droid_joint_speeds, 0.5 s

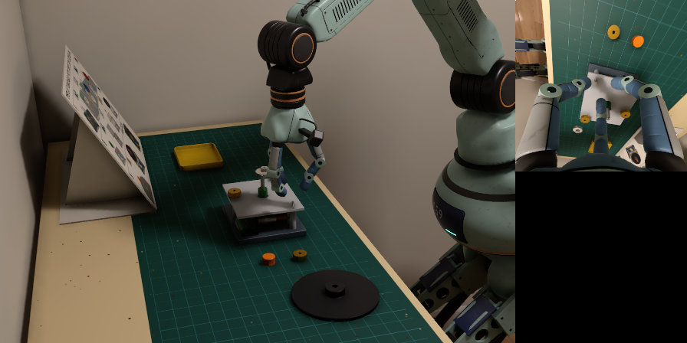R joints -25 23 83 -5 65 43, 475 221 112, -1 -1 -100, 96 -26 0, 35, tips 0 -25 147, 22 13 147, -22 13 146. Torso joints 187. Base. Camera 779 1306 621, -20 -90 -40, -97 23 -3

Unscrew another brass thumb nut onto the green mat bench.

[0.17, -0.16, 0.14, 0.04, 0.00, 1.79, 0.76, 0.000, 0.000, 0.000, 0.000, 0.000, 0.000, 0.000, 0.000, 0.000, 0.000, 0.000, 0.000, 0.000]
